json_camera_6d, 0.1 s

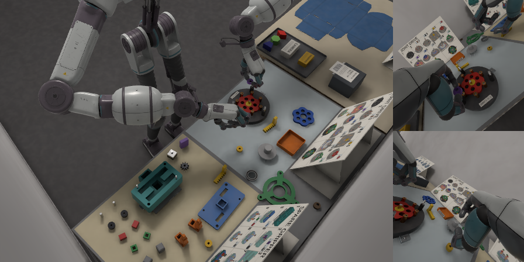R 162 -18 1554, 47 54 70, 87 -18 -46, 17, tips 24 32 133, 26 84 135, 9 55 93. L 236 -215 1718, -1 56 83, -62 -65 44, 9, tips 24 -38 133, 26 -79 135, 9 -55 79. Base. Camera 2249, 3 -56 -83
{"right": {"position": [0.162, -0.018, 1.554], "rotation": [0.123, -0.824, 0.553, 0.873, -0.175, -0.455], "gripper": 0.017, "thumb": [0.024, 0.032, 0.133], "index": [0.026, 0.084, 0.135], "middle": [0.009, 0.055, 0.093]}, "left": {"position": [0.236, -0.215, 1.718], "rotation": [-0.784, 0.511, -0.352, -0.621, -0.651, 0.437], "gripper": 0.009, "thumb": [0.024, -0.038, 0.133], "index": [0.026, -0.079, 0.135], "middle": [0.009, -0.055, 0.079]}, "base": [0.000, 0.000, 0.000]}

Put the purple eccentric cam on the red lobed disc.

{"right": {"position": [0.162, -0.018, 1.554], "rotation": [0.123, -0.824, 0.554, 0.873, -0.176, -0.456], "gripper": 0.018, "thumb": [0.024, 0.031, 0.133], "index": [0.025, 0.085, 0.136], "middle": [0.009, 0.055, 0.093]}, "left": {"position": [0.238, -0.199, 1.708], "rotation": [-0.924, 0.300, -0.236, -0.381, -0.762, 0.523], "gripper": 0.000, "thumb": [0.025, -0.047, 0.129], "index": [0.028, -0.071, 0.131], "middle": [0.009, -0.055, 0.079]}, "base": [0.000, 0.000, 0.000]}
